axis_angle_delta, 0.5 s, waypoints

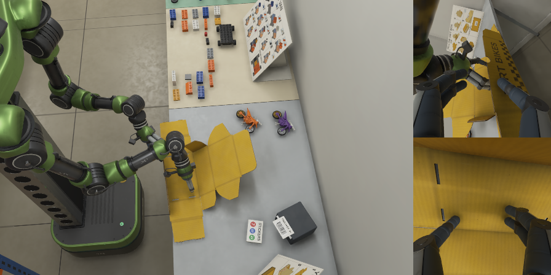R 547 -152 820, 5 3 -100, -28 96 2, 80, tips 0 -49 146, 12 48 147, -12 48 147. L 450 -68 903, 54 -80 -28, -33 10 -94, 53, tips 0 36 145, 12 -34 146, -12 -34 146. Base. Camera 611 -850 2419, 2 49 -87, 100 -8 -3

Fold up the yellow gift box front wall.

right position: -0.2 -0.1 -0.5; rotation: -0.91 -0.37 0.17 0.9; gripper: 6.7; thumb: 0.0 0.9 0.0; index: 0.0 -0.5 0.0; middle: 0.0 -0.6 0.0
left position: -1.5 -0.4 0.0; rotation: 0.07 -0.90 0.43 0.3; gripper: 4.8; thumb: 0.0 -0.7 0.0; index: 0.0 0.0 0.0; middle: 0.0 0.0 0.0
base: 0.1 0.0 0.0
